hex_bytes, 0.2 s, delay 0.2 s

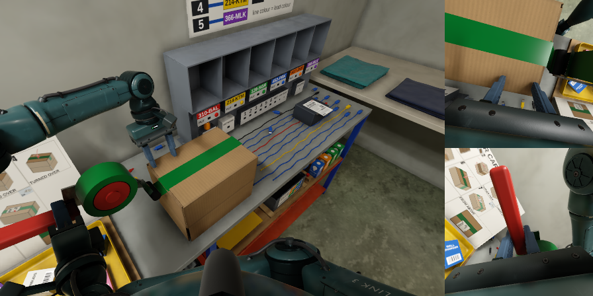R -316 388 221, -65 1 76, 21 -96 19, 22. L -167 449 428, 14 98 -17, -75 0 -66, 55. Base. Head 0 44. Camera 656, 0 69 72, 100 0 0

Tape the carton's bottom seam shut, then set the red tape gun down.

7CE80C801800800800FEF8008008008008008007E6800800800800800
